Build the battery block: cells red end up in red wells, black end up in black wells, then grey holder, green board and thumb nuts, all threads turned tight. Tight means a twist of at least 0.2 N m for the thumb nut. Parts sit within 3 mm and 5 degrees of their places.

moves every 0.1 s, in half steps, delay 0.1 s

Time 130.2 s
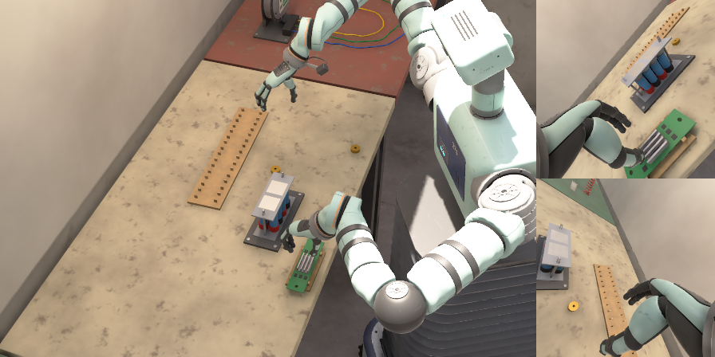C546 R491812621501600500406501467067t512499604i518579605m503579605e567754673 L503840520500600500592500462038t513486604i518435606m504436606e544781438

R502486540500488502500 L508522504
R503494520 L502510500
R502496506500498500500 L502500500
hold
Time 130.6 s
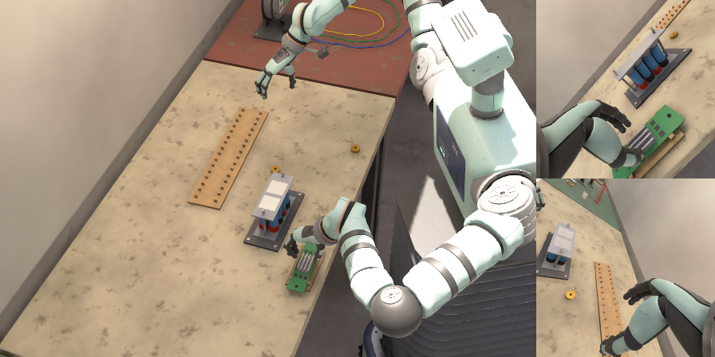C546 R491810628500600499409500460067t512499604i518579605m503579605e575743670 L505845521500600500593500464038t513486604i518435606m504436606e543786440

hold
hold
R504496498
L502498496
hold
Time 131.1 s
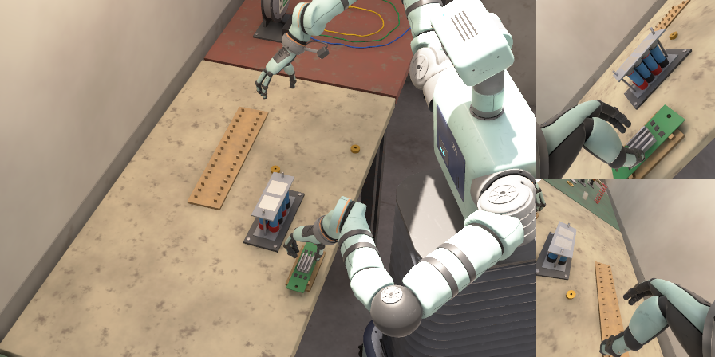C546 R491810628500600499409500459067t512499604i518579605m503579605e575743670 L505844521500600500593500464038t513486604i518435606m504436606e543786440

L502498496
hold
hold
hold
L502502500
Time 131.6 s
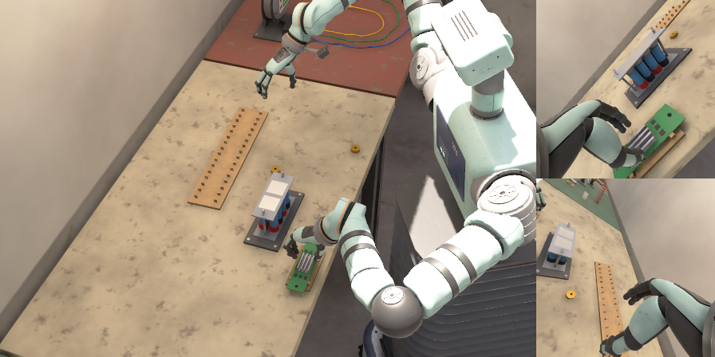C546 R491810628500600499409500459067t512499604i518579605m503579605e575743670 L505845520500600500593500464038t513486604i518435606m504436606e543786440

L502508500
L502516500
L502520500
L502516500
